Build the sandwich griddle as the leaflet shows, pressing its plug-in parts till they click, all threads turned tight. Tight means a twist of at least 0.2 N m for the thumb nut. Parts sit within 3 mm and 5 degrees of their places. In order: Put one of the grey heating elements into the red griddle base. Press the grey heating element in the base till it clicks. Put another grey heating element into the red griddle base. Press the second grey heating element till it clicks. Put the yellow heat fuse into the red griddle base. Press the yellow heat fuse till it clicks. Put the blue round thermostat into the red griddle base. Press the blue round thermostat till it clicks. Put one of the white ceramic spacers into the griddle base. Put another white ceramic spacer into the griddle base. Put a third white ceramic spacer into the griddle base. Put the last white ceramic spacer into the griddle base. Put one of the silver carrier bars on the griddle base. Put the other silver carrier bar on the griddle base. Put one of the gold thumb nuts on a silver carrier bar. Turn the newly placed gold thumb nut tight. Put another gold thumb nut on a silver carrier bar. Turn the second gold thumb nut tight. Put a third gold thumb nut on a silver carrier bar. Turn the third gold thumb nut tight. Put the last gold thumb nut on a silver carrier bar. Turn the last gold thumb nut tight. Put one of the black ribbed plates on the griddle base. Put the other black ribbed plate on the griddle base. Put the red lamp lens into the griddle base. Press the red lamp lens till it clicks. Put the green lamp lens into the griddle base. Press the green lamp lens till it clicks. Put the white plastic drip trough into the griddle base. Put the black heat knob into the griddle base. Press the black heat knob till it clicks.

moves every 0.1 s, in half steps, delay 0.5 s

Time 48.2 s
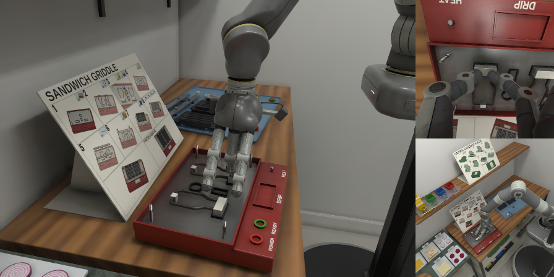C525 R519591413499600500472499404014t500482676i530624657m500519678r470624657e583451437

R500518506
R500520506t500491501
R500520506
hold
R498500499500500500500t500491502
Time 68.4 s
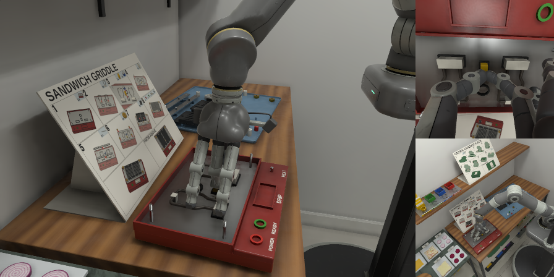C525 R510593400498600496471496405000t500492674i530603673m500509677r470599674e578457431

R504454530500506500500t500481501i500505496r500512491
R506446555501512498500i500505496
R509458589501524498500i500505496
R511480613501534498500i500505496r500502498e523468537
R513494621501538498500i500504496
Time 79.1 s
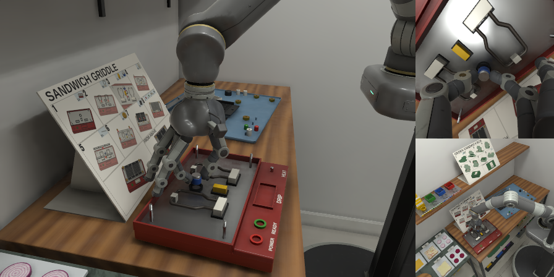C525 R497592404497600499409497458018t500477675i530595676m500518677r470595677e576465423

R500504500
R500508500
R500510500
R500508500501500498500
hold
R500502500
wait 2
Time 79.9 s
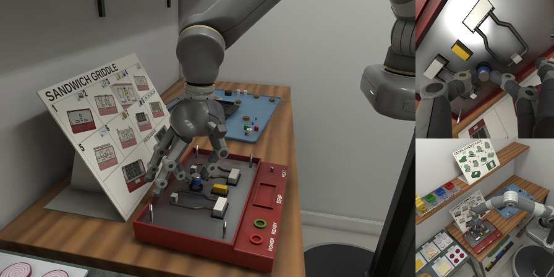C525 R497593404497600499409497458018t500477675i530595676m500518677r470595677e576465423

R502502501
R502504501
R500506500501500502500
R500506500t500512496m500485495
hold
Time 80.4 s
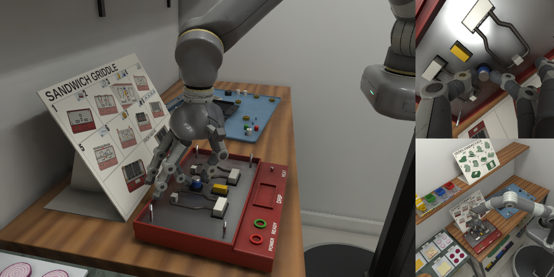C525 R497594404498600499409498458018t500477675i530595676m500518677r470595677e575466423

hold
hold
Rt500505498i500499500m500492497
Rt500499500i500501500m500499500
Rt500498500i500500501m500501500
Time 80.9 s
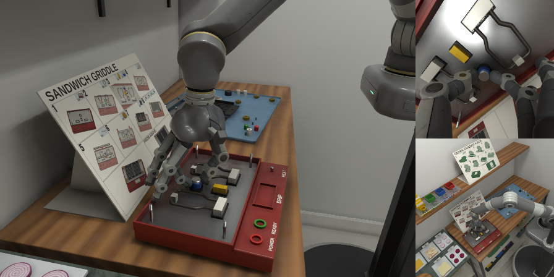C525 R497595404497600500409497458018t500477675i530596676m500519678r470595677e576466423

Rt500497500i500499500m500502500
Rt500497500i500499500m500503500
R500500500t500497500i500500499
Rt500499500i500499501
Ri500498501
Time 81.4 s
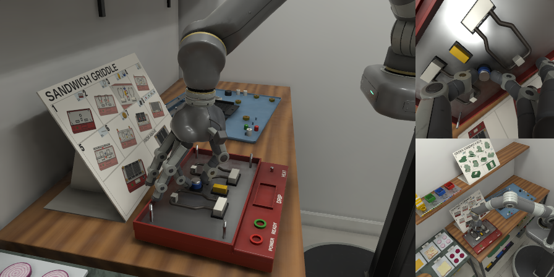C525 R497595404497600500409497458021t500476675i530598676m500520678r470595677e576466423

R500494500t500501500
R500484500
R500476500i500507496m500502500r500508496
R501476502498500501500t500499500i500517491r500517491
R501482502i500519489r500517490
Ri500518487m500501500r500514490
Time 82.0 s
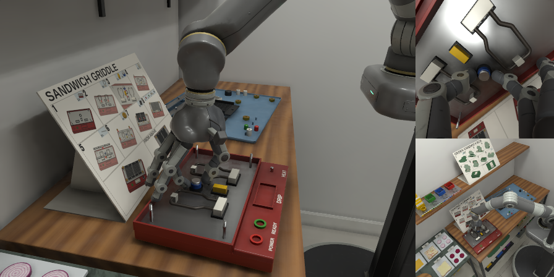C525 R497595403497600500409497458026t500473676i530596676m500523678r470595677e576466423

Ri500511491r500511492
Rt500503501i500509492m500495500r500512490
Rt500504500
Rt500505500m500494500
Rt500505500m500494500
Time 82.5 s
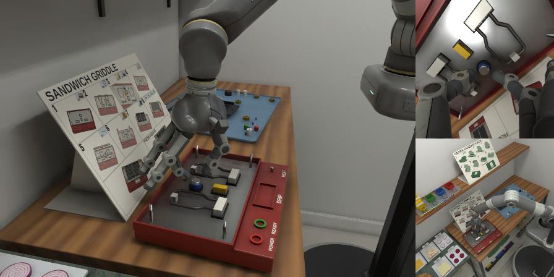C525 R497590404496600499409496458029t500473676i530616665m500525678r470613667e577463424

Rt500505500m500494500
Rt500505500m500494500
Rt500505500m500494500
Rt500505500m500494500
Rt500505500m500494499
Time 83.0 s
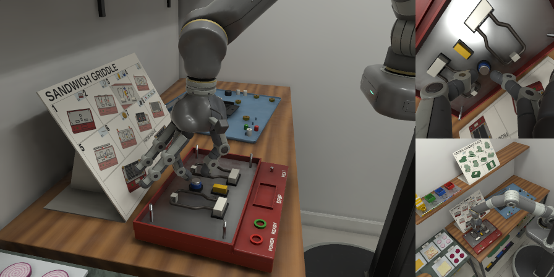C525 R497590404496600499409496458016t500478676i530621660m500517679r470620661e577463424

Rt500505500
Rt500505500m500497500
R500506500t500505500
R500512500t500503499i500503497m500495498
R500520500t500505498i500498501m500492497r500499500
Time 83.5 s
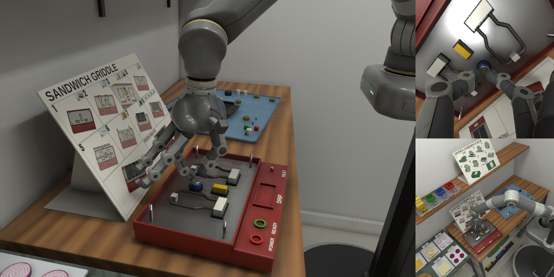C525 R497590404496600499409496458002t500484676i530621660m500509678r470620661e577463424

R502526501t500503499i500497502m500494498r500498501
R504532501t500507497m500489496
R504538501t500515493i500501499m500478489r500502499
R504544501t500523488i500501500m500467480r500501499
R504548501t500524488i500499501m500466480r500498501
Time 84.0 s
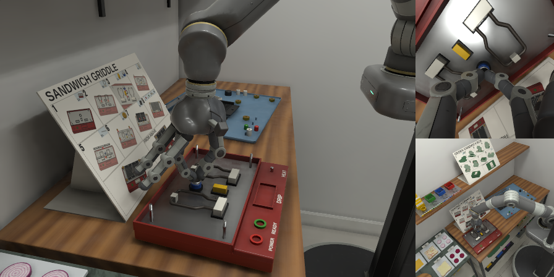C525 R496591403496600498409496458000t500488676i530619662m500507678r470619662e577464424

R504548501i500497502r500495503
R502548501i500496503r500492505
Rr500492505
Ri500497502r500492505
R502546501r500493504
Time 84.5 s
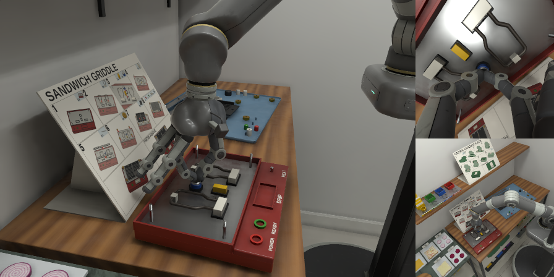C525 R497592404495600498409495458000t500489675i530613667m500506676r470613666e576465424

R502534501
R504518501t500522489m500467482
R504500501t500514493i500505497m500478489r500505497
R504484501t500504498i500509493m500494497r500515490e509490498
R503470503t500488501i500515488m500515501r500520486e513484499
